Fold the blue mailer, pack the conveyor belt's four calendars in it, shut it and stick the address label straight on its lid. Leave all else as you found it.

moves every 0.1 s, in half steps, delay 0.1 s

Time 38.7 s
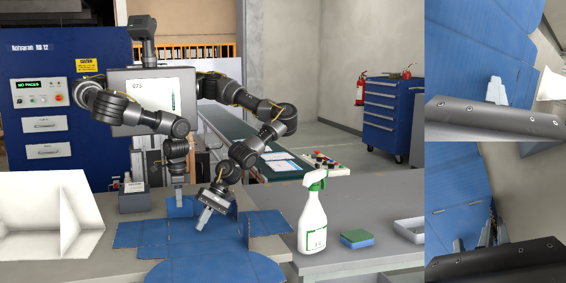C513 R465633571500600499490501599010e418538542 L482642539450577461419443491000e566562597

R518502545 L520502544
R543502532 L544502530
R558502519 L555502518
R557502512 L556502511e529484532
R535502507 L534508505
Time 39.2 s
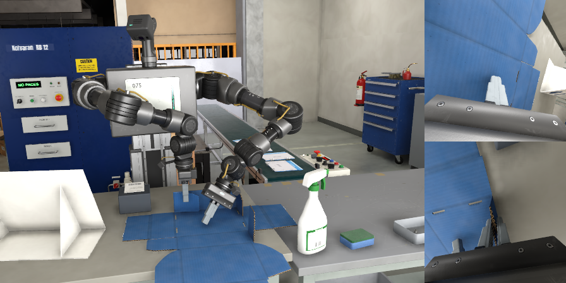C513 R472633581500600500490500599010e428539548 L489642550450577461419443490000e573561606

L512516500
L500522500
R500502496502500499540 L500526500
R500502493502500499540 L500526500
R501502490502500499540
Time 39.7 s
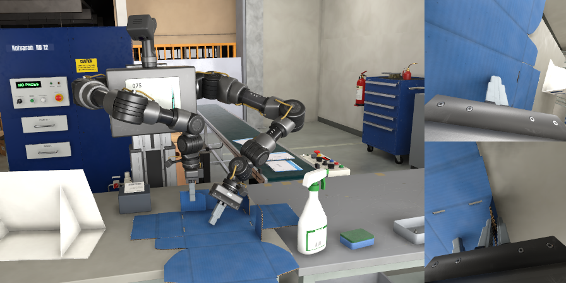C513 R476633582500600500490500599010e431539551 L494643550449576460419442491000e575561609

R496502481500500500540
R490500476500500500530
R476500475
R460500480
R448502487
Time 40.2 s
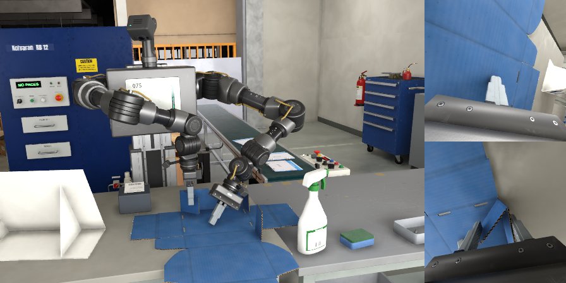C513 R474633578500600500490500599060e428539548 L494643550449576460420441491000e575561609

R445502494e465494477
R445502494
R447500490501496502460
R450500479503474501460
R453500465502452499460
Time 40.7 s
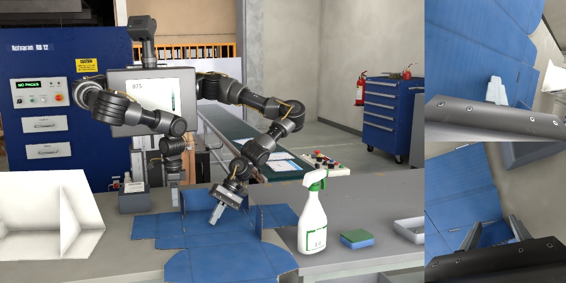C513 R459633576500600499489501599060e417538542 L494643550449576460420441491000e576561609

R456500459500444500460
R461500456501442502460
R472502454501440502470
R479504450500440500500e467482487
R489504443500442500500e475480489
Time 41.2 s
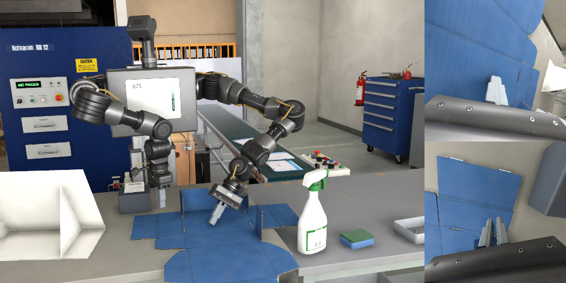C513 R448633565500600500438500578000e403534535 L494643550449576460420441491000e576561609

R496504439500442500500
R500508434500440500500
R501510432500440500500
R499508426500440500500
R496508420500440500500
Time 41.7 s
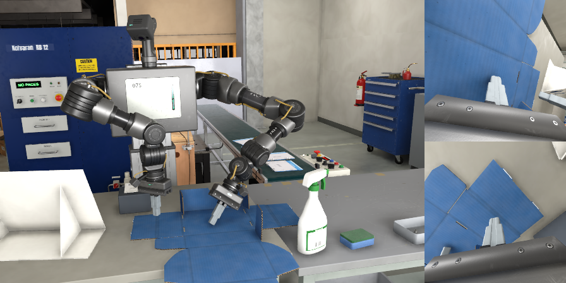C513 R447634551500600500408500540000e399531534 L494643550449576460420441491000e575561609

R496510416500440500500e492486498
R494516417500444500500e497492499
R486536419500462500500e496512498
R477552427500482500500e486540497
R482546455e486544497
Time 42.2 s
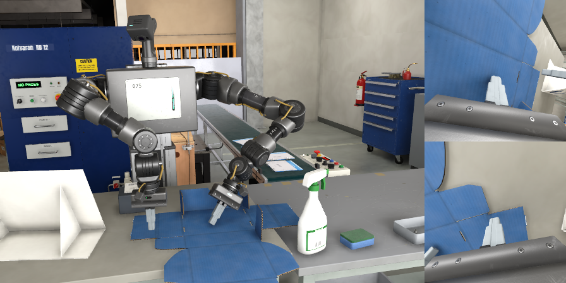C513 R445638530500600500400500492000e397530533 L494643550449576460420441491000e575561609

R493528481499498498500e489530497
R500516496e496518498
R501514502
R502510499
hold
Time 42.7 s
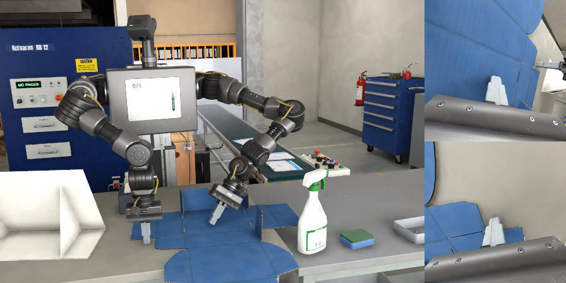C513 R442645524500600500401500489000e394537533 L494643550449576460419441491000e575561609

hold
R512508497501498502500
R521506496
R528506497
R526506501
R519506500
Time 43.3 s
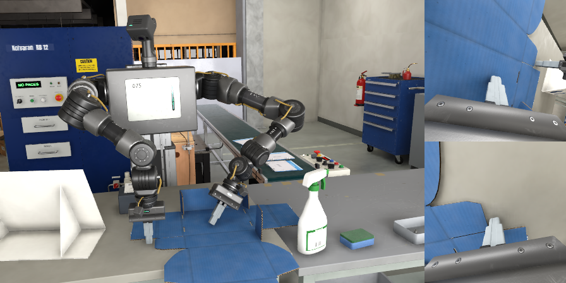C513 R444645524499600500401499488000e398538534 L494643550449576460419441491000e575561609

R511504498
R506494499
R508480498
R513464499
R519456500
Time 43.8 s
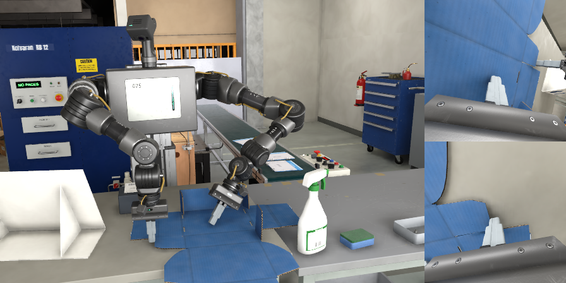C513 R446643524499600500401499488000e399537534 L494643550449576460419441491000e575561609

R526450501
R536448502
R546452503
R554460505
R560470506495498496500
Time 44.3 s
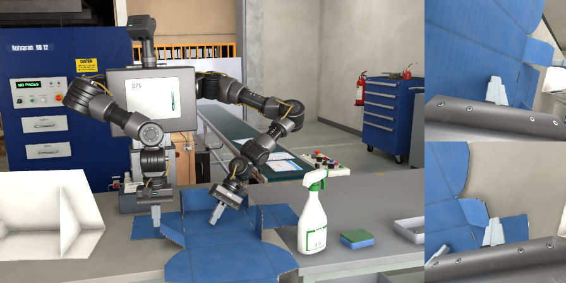C513 R452629525499600500401499488000e402528535 L494643550449576460419442491000e575561609

R562480507488498496500
R561494505486500497500
R561502505486500497500
R570514507486500497500
R579524506485500498500e576518541
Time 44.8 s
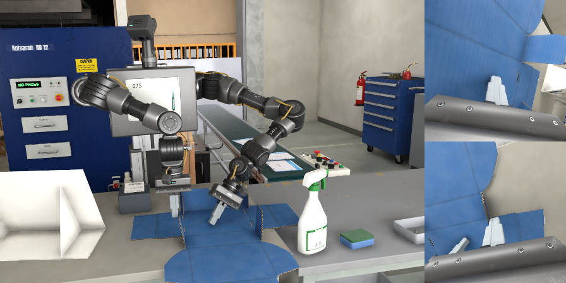C513 R467624527501600491401500488000e413525540 L494643550449576460420441491000e575561609

R577536507486500499500e574536542
R571548506487500498500e564558541
R554558505492500498500e546574533
R539562502e532578530
R521558499e515568521
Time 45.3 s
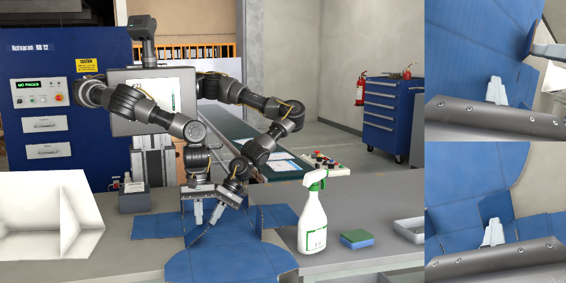C513 R485634529502598479401500488000e431537550 L494643550449576460420441491000e575561609

R511546498e507554515
R503528498e504532507
R501514497e500518500
R496492498
R488468496
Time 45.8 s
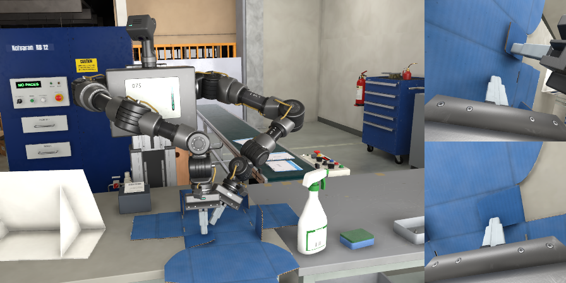C513 R488641530503598478401500488000e433548553 L494643550449576460419442491000e575561609

R471442492
R452436490e448440457
R434446488
R423462486
R427480488
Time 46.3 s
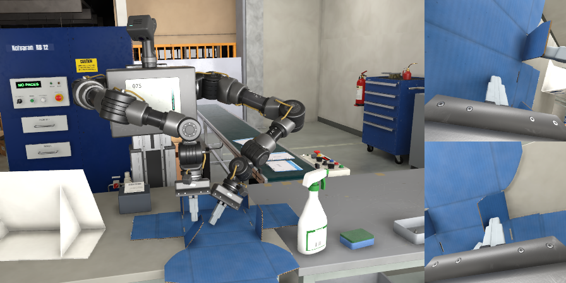C513 R479628529503598478401500487000e421537544 L494643550449576460420441491000e575561609

R439488488
R466466490e468456486
R485440490e486432497
R497452495
hold
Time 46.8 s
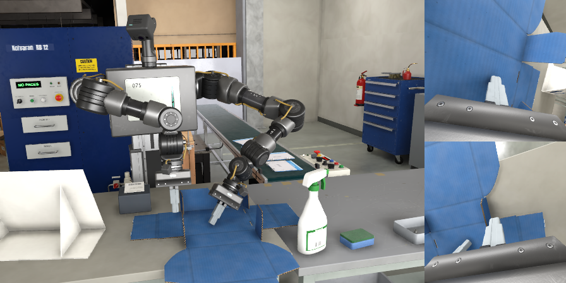C513 R466618526503598478401500488000e409527538 L494643550449576460419441491000e575561609

hold
hold
hold
R501502497
hold
R501504495
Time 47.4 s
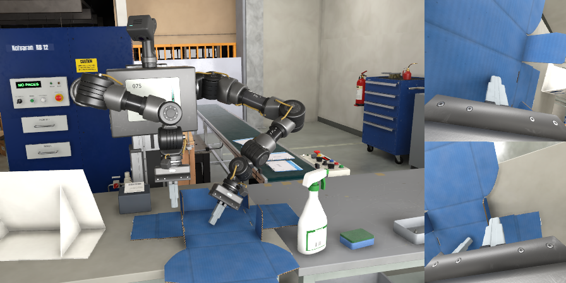C513 R466616527503598479401500488000e409525538 L494643550449576460420441491000e575561609

hold
hold
hold
R517506462493500500500
R532510425486500499500
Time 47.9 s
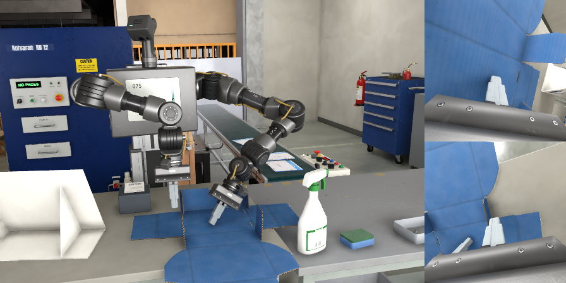C513 R466616526503598478401500488000e409525538 L494643550449576460419441491000e575561609

R541512410483500499500
R537518414482500497500
R523546449
R509574483
R500562507
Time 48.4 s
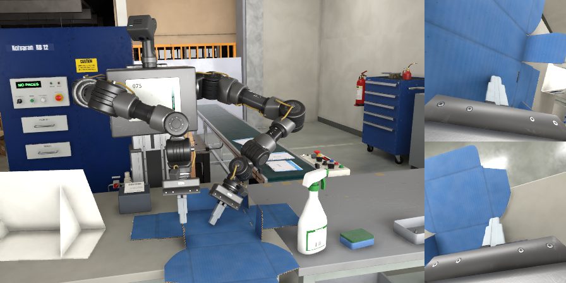C513 R473624508504594467401500488000e417531541 L494643550449576460420441491000e575561609

R498530520497500499500
R498498524495500499500
R498482527495500499500
R497476537495500499500
R496474544493500500500e501470502
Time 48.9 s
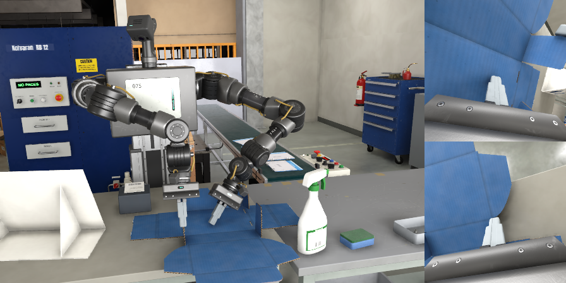C513 R473626514505592462401500488000e416534541 L494643550449576460420441491000e575561609

R494476553490498499500
R493480558490498499500
R494488567490500499500e524484513
R493496570490500499500e541474525
R492510572494500501500e545482529
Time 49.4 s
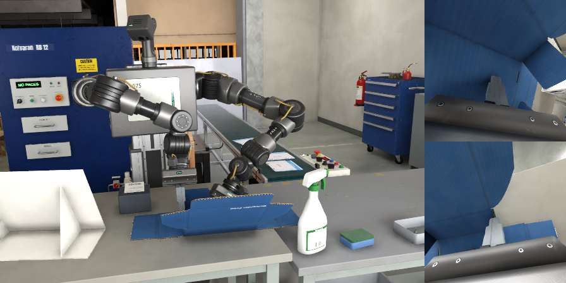C513 R471619528507587452401501488000e418527542 L494643550449576460419441491000e575561609

R490520569
R493526558
R494530544e528510518
R498534527e529504520
R498534513e520510514
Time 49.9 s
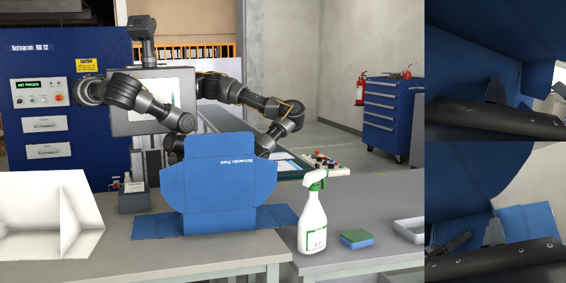C513 R469623544507586450401500487000e428526548 L494643550449576460419441491000e575561609

R499526498e508510505
R500522493
hold
hold
L502476503505498497540
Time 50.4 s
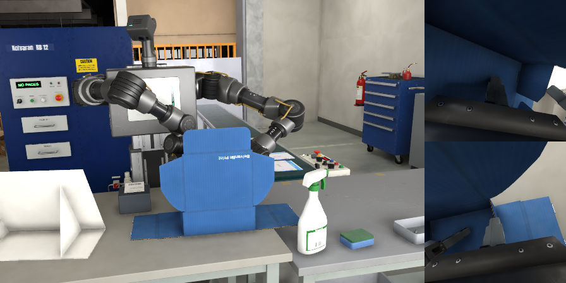C513 R469625546507586449401500487000e431526550 L494643550449576460419441491000e575561609

L507432508508494498540
L515420510514476496540
L524438516523458495540e504436484
L528452518529448494540
L531456521530446496536
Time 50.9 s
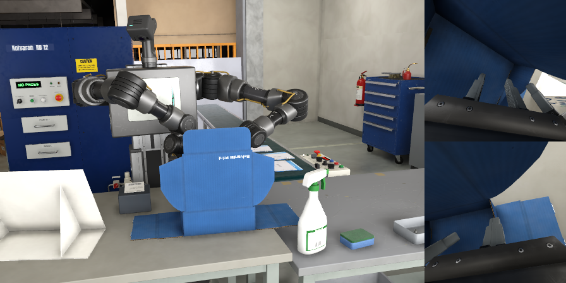C513 R469625546506586450401500487000e431526550 L498628554460582460422446467051e578550608

L532458523530444496500
L537464522529446494500
L541470522531446493500
L546480521532446495500
L551488518531446493500
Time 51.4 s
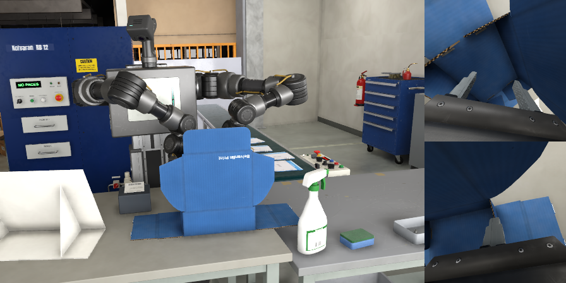C513 R469625546506586450401500487000e431526550 L507618561482593469449464422079e575534601

L557496517531446493500e486460485
L559502516529446494500e494468494
L563508516530444496500
L563512516530446496500
L560514515527450495500
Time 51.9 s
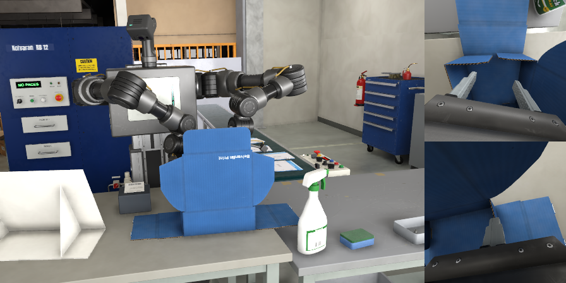C513 R469625546506586450401500487000e431526550 L522617567497599490494490401079e574526600

L537524508519470496500
L512536497508490498500
L504540479
L504536467
L504532476
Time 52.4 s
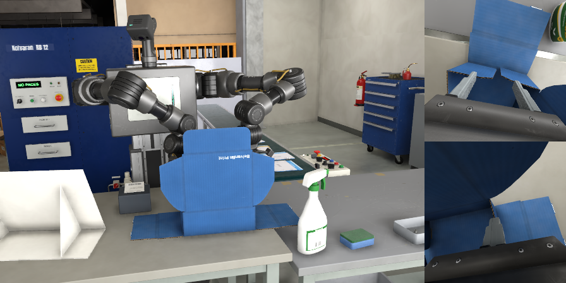C513 R469625546506586450401500487000e431526550 L529624566500600500512500401079e573529599

L502526492
L501520502
hold
hold
R487480498505500501500
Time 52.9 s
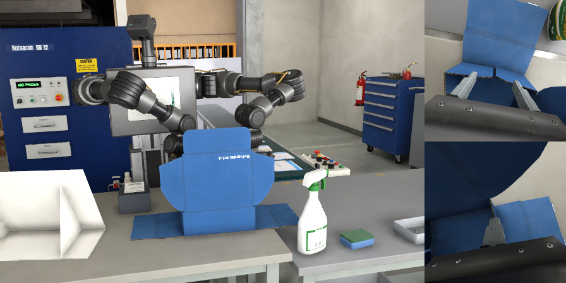C513 R469625546507586450401500487000e431526550 L529625564500600500512500401078e572531597

R469446507510500501500
R440442525515500502500e458420485
R412470539521500504500e444436478
R397502534526502505500e418476456
R394526518531502505500e392512441 L500520504
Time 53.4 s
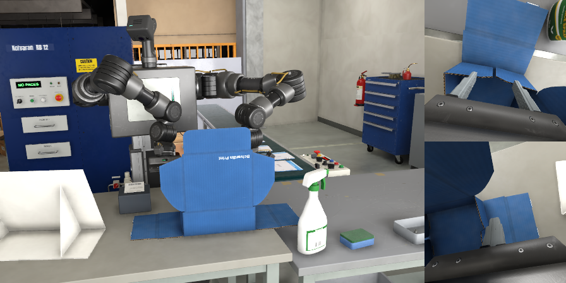C513 R454615552506592461401500487000e422513546 L529625564500600499512499401078e572531597

R398548501531500505500e379544440
R403560491528500504500e368564444
R406564487526500505500e366564457
R410568487526500505500e373560472
R434582491526500505500e405570485 Le498504497
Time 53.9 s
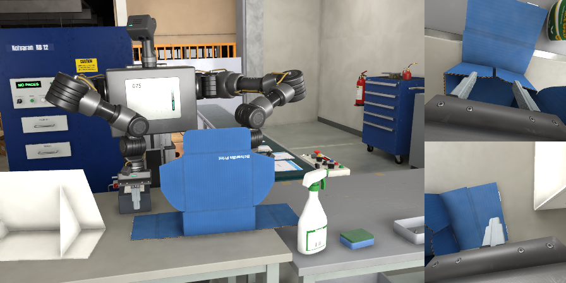C513 R428629551502599485401500487000e390524532 L529625564500600499512499401078e572531597

R458592497525500503500e439574495
R481568500515500502500
R496534500
R502514499
R503510498500502500500
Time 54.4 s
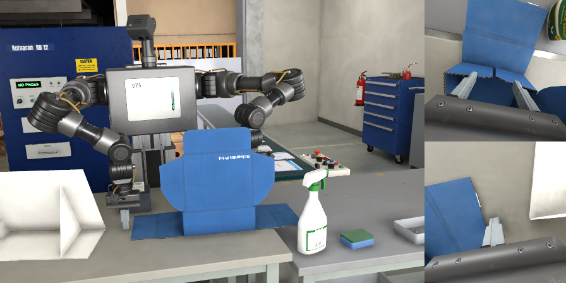C513 R420645551500600500401500487000e376538531 L529625564500600499512499401078e572530597

R502510499
hold
R502510499500500500500
hold
R503510498
R508508498 L502518503
R516504500
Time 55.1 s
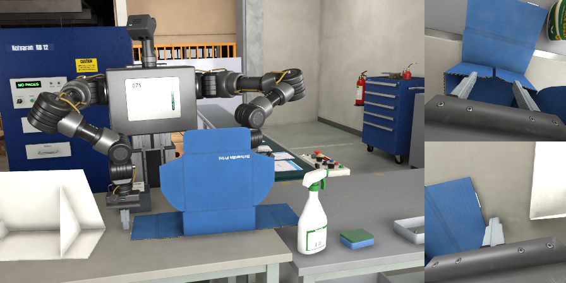C513 R420645551500600500401500488000e375539531 L529625564500600499512499401078e572530597

R523504500
R526504501
R522504501
R509502499
R507492500
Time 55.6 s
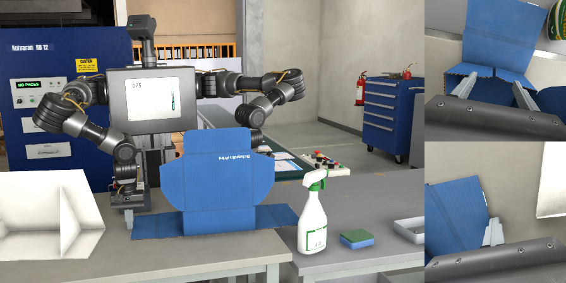C513 R423645551499600500401499488000e379539531 L529625564500600499512499401078e572530597

R509480499
R514464501
R521452499
R529446501
R539446502
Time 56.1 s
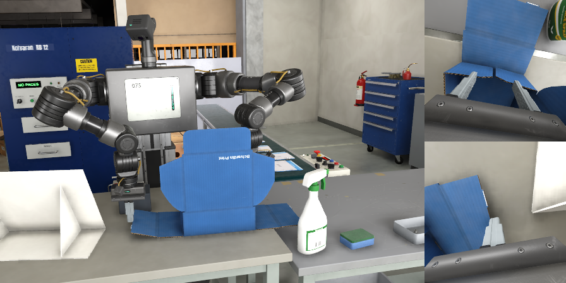C513 R424637551499600500401499488000e380534531 L529625564500600499512499401078e572530597

R544454504
R549460503
R550472502493500497500e542472507
R548486499484500496500e553478510
R546498495479500496500
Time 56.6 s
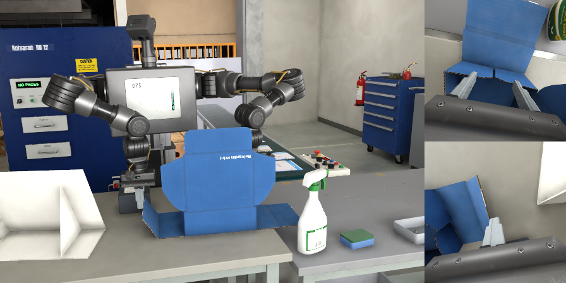C513 R434626553500600497401500488000e387525532 L529625564500600499513499401078e572530597

R542508496478500495500
R542510496480500482500
R540510497482502471500
R528526497489502470500
R516544495493502474500
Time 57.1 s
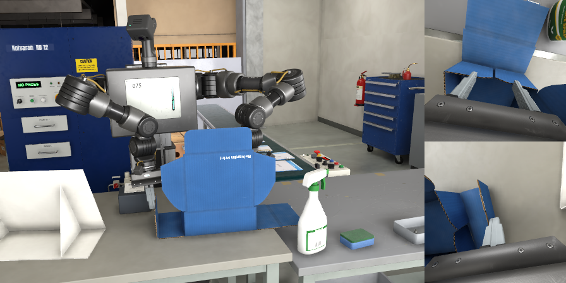C513 R445628552514597479401512488000e396526534 L529625564500600499512499401078e572530597

R502548496497500483500
R498538497499500494500
R502514499499500503500
R512490500500500507500
R520474502498500513500
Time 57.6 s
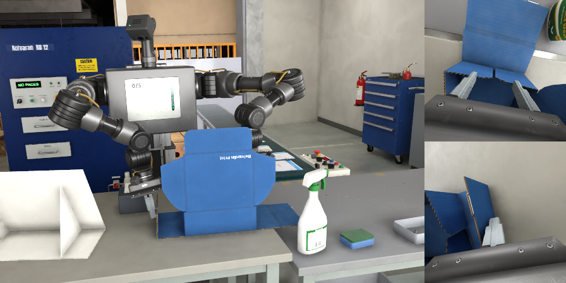C513 R445635551521595476403519488000e392536532 L529625564500600499512499401078e572530597

R524468502497500518500
R533464504498500520500
R540464504498500520500
R547466504498500515500
R551470504497500511500e563468530
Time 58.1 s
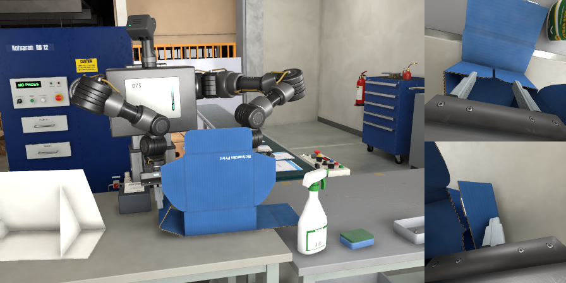C513 R452627552507596475401504487000e407527537 L529625564500600499512499401079e572530597

R554478505e552476527 L500518504
R554486505
R557492505
R553496506
R534498503
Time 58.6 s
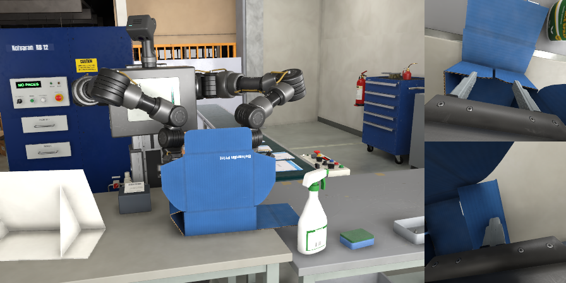C513 R465622554504596474401500488000e420522543 L529625564500600499512499401078e572530597

R516498500501500502540
R505498497501500502540
R503500498500500500540
R501502497500500500540
R501502497500500500540
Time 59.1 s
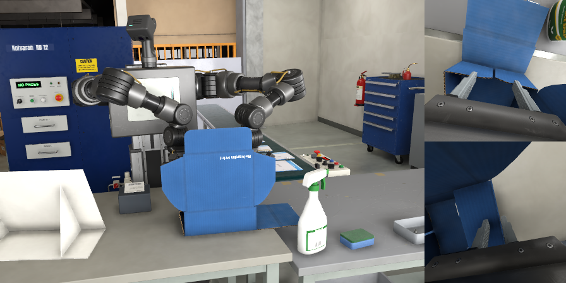C513 R468621554504597474401500488033e423522545 L529625564500600499512499401078e572530597

R501502497500500500537
hold
hold
R502506499
R502516499
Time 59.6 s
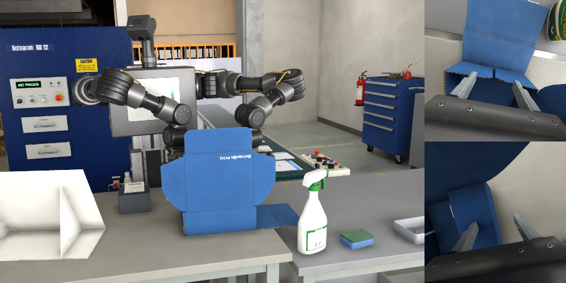C513 R468621554504597474401501487077e422522545 L529625564500600499512499401078e572530597

R502526499501500502470
R509524499
R517514501
R522506501
R522504501
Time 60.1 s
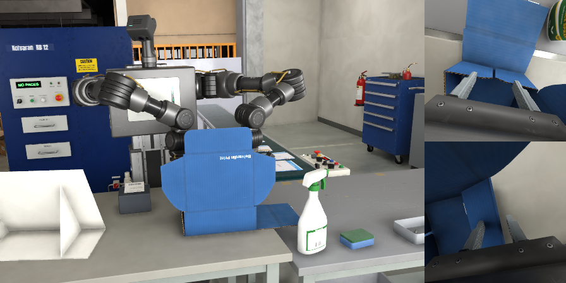C513 R470625555504597474401501487047e424525546 L529625564500600499512499401078e572530597

R514502501
hold
hold
hold
R505514497
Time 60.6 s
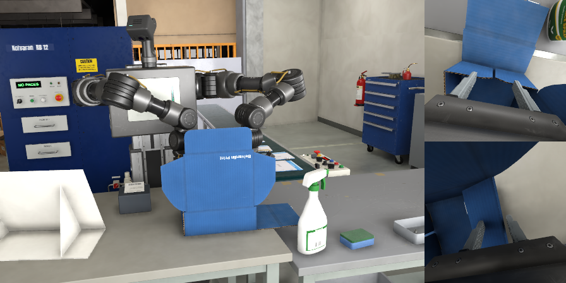C513 R473625555504597475401501487047e426526547 L529625564500600499512499401078e572530597

R508528498
R506538499
R502544499
R499546498
R499544498
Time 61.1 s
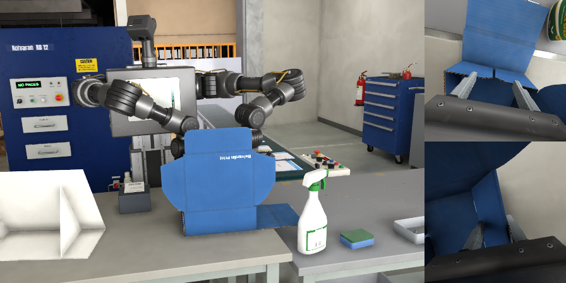C513 R474633555504597475401500488048e428531548 L529625564500600499512499401078e572530597

R495536499e497536499
R489528497e486536492
R481520495
R477514493
R484508496
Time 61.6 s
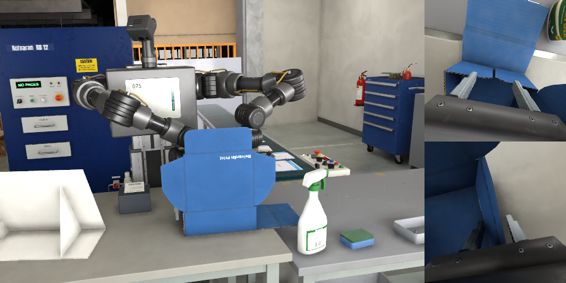C513 R471640555504597475401501487048e426539547 L529625564500600499512499401078e572530597

hold
hold
R496502498499500503461
hold
hold
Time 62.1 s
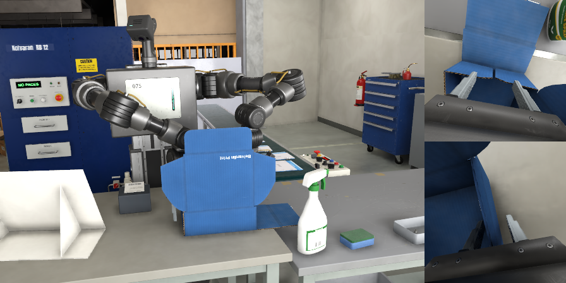C513 R470641555504597474401501487048e424540546 L529625564500600499512499401078e572530597

hold
R495500496
hold
R498498497498500501496
hold
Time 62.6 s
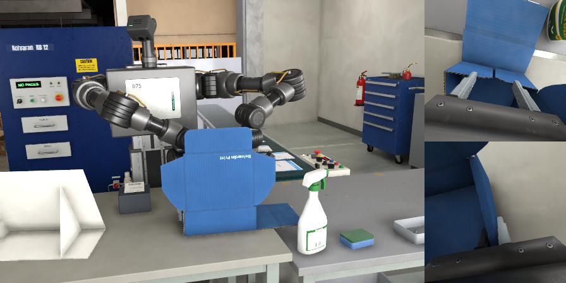C513 R470641555504597475401500488010e424540546 L529625564500600499512499401078e572530597

hold
R498502497
R497504495
hold
R497504495
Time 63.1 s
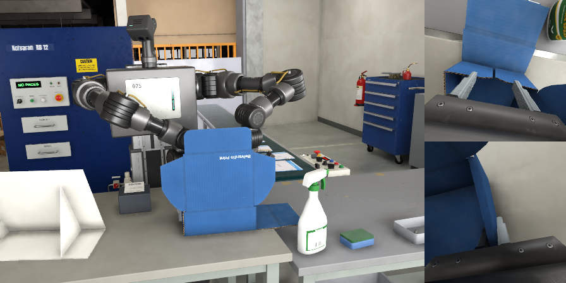C513 R469641555503597474401500488009e424540546 L529625564500600499512499401078e572530597

R498512497
R498522497
R498532497
R498538497
R498542497
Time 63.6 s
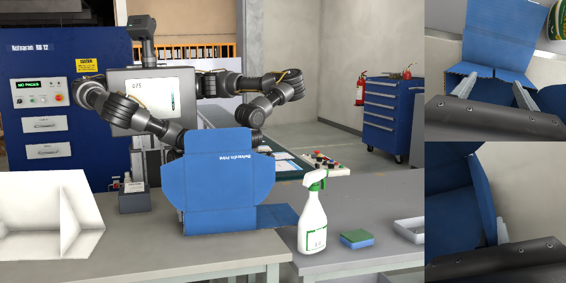C513 R469642555503597475401500488009e424541546 L529625564500600499512499401078e572530597

R499544494e494540501
R499542494e491546501
Re495542503
R499526491
R501514490
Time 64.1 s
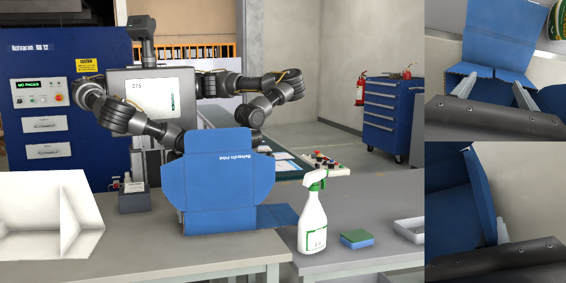C513 R469643555503597478401500488009e422545545 L529625564500600499512499401078e572530597

R502512492
hold
hold
R502504492 L505484504
R502500492 L509452506503504501460
R502498492 L516442507500522500460
